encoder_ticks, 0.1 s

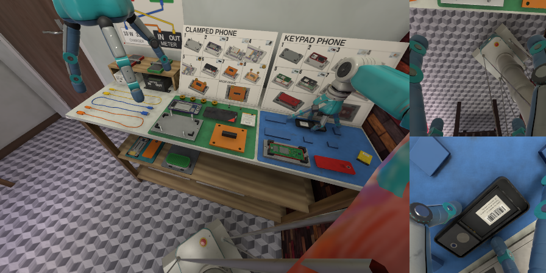R joints -3 29 30 73 27 -87 12, 255 -623 22, 0 1 -100, 68 -74 -1, 50, tips 0 -32 123, 90 0 114, 0 31 123, -92 0 112. L joints 85 13 -74 80 -96 88 -8, 416 -47 302, 0 0 -100, 0 -100 0, 126, tips 0 73 123, 73 0 123, 0 -73 123, -73 0 123. Torso joints 680. Base. Camera 141 -40 417, 55 -33 -77, -52 -85 0
2015,2383,2390,2874,2354,1063,2188,50,0,-32,123,90,0,114,0,31,123,-92,0,112,3013,2196,1203,2955,958,3047,1962,126,0,73,123,73,0,123,0,-73,123,-73,0,123,680,0,0,2048

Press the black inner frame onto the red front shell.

2014,2383,2390,2875,2354,1063,2188,39,0,-24,123,97,0,108,0,22,123,-96,0,108,3013,2196,1203,2955,958,3047,1962,126,0,73,123,73,0,123,0,-73,123,-73,0,123,680,0,0,2048
